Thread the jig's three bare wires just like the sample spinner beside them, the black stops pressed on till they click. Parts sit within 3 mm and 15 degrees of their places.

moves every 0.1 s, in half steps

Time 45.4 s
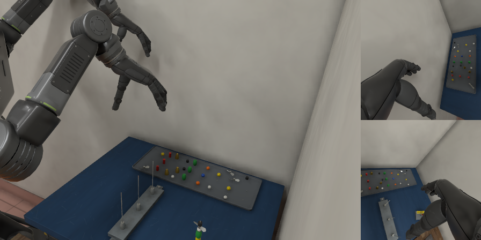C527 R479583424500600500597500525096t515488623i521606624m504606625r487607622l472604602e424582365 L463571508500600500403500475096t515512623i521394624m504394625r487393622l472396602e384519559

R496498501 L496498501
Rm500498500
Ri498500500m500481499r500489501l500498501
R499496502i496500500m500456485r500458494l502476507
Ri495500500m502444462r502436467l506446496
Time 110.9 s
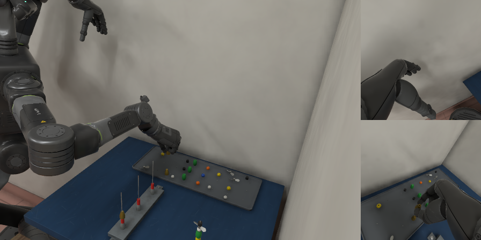C527 R499647471498595531600499508002t515535624i516560625m507545564r490542557l478541552e431597389 L428559521495599509455506411096t515512623i521394624m504394625r487393622l472396602e368524555

R465430408499494502500
R465430408500494500500e407510461
R465430408500494500500
R466442414
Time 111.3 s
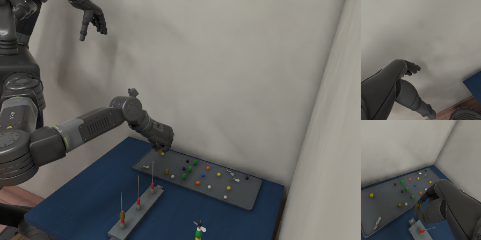C527 R492634453497595531599499512002t515535624i516560625m507545564r490542557l478541552e413598381 L427559521495599509455506411096t515512623i521394624m504394625r487393622l472396602e368524555

R472468425499496502500
R480494447
R490514472
R497520490
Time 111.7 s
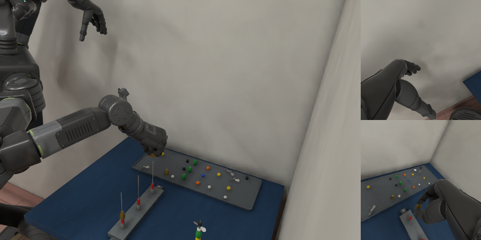C527 R487631441496595530599500514002t515535624i516560625m507545564r490542557l478541552e402599379 L427559521495599509455506411096t515512623i521394624m504394625r487393622l472396602e368524555

R500514500
hold
hold
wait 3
R504498505
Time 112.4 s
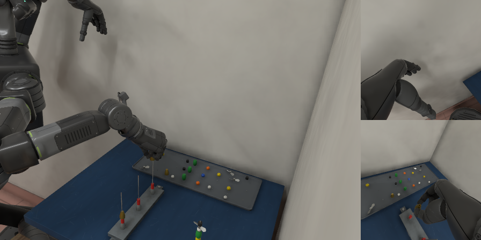C527 R487633441496595530599500514002t515535624i516560625m507545564r490542557l478541552e402598379 L427559521495599509455506411096t515512623i521394624m504394625r487393622l472396602e368524555

hold
hold
hold
R501502504
R501508504
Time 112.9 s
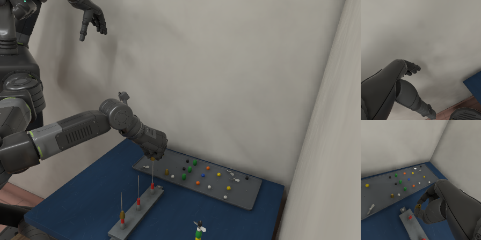C527 R488633441496595530599500514002t515535624i516560625m507545564r490542557l478541552e402598379 L427559521495599509455506411096t515512623i521394624m504394625r487393622l472396602e368524555

R501510504
R501512502
R501514502
R501520502
